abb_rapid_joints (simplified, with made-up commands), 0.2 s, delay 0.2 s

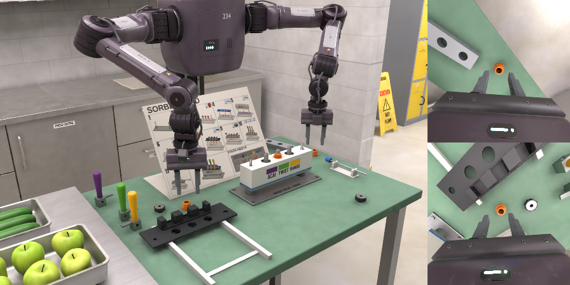R joints 94 61 -123 102 -60 -4 -19, 427 -326 62, 0 0 -100, -53 -85 0, 42. L joints 90 59 -122 114 -60 -12 96, 379 262 58, 0 0 -100, 71 71 0, 42. Torso joints 851. Base. Camera 1336 -859 604, -77 53 -36, 57 82 -2
T_ROB_R: MoveAbsJ [93.6,61.1,-123.3,102.0,-59.9,-4.2,-19.1], v10, fine, tool0;
T_ROB_R: g_MoveTo 42.0;
T_ROB_L: MoveAbsJ [90.4,59.1,-121.8,113.8,-60.3,-12.1,96.4], v10, fine, tool0;
T_ROB_L: g_MoveTo 41.8;
Set_torso [850.8];
Set_base [0.0,0.0,0.0];

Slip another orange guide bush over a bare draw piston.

T_ROB_R: MoveAbsJ [92.4,61.9,-123.0,101.3,-59.3,-4.8,-22.2], v30, fine, tool0;
T_ROB_L: MoveAbsJ [90.7,58.7,-122.6,113.6,-59.8,-12.1,96.5], v20, fine, tool0;
Set_torso [852.9];
Set_base [-0.1,-0.1,0.0];
